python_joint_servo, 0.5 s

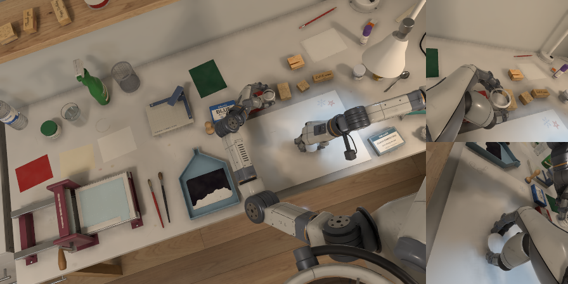R joints 77 22 -95 105 62 -49 23, 376 92 20, 0 0 -100, 37 93 0, 34, tips 14 22 125, 24 69 125, 6 72 126, -10 43 56, -22 42 50. L joints 38 31 -12 68 83 -64 11, 576 168 88, -2 -83 -56, -100 2 0, 34, tips 15 -21 124, 24 -70 125, 6 -71 126, -10 -43 56, -22 -42 50. Torso joints 468. Camera 19 380 1171, 39 1 -92, -30 -94 -14
right.servo_j([1.341, 0.378, -1.661, 1.840, 1.085, -0.850, 0.395])
right.gripper.move(0.034)
right.move_thumb(0.014, 0.022, 0.125)
right.move_index(0.024, 0.069, 0.125)
right.move_middle(0.006, 0.072, 0.126)
right.move_ring(-0.010, 0.043, 0.056)
right.move_little(-0.022, 0.042, 0.050)
left.servo_j([0.667, 0.545, -0.202, 1.195, 1.454, -1.113, 0.197])
left.gripper.move(0.034)
left.move_thumb(0.015, -0.021, 0.124)
left.move_index(0.024, -0.070, 0.125)
left.move_middle(0.006, -0.071, 0.126)
left.move_ring(-0.010, -0.043, 0.056)
left.move_little(-0.022, -0.042, 0.050)
torso.move(0.468)

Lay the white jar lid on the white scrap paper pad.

right.servo_j([1.339, 0.380, -1.662, 1.842, 1.082, -0.849, 0.395])
right.gripper.move(0.058)
right.move_thumb(0.015, 0.012, 0.124)
right.move_index(0.024, 0.080, 0.125)
right.move_middle(0.006, 0.083, 0.125)
right.move_ring(-0.010, 0.042, 0.059)
right.move_little(-0.022, 0.041, 0.053)
left.servo_j([0.666, 0.496, -0.264, 1.253, 1.071, -0.823, 0.644])
left.gripper.move(0.019)
left.move_thumb(0.016, -0.036, 0.121)
left.move_index(0.023, -0.062, 0.124)
left.move_middle(0.006, -0.062, 0.123)
left.move_ring(-0.010, -0.044, 0.055)
torso.move(0.467)
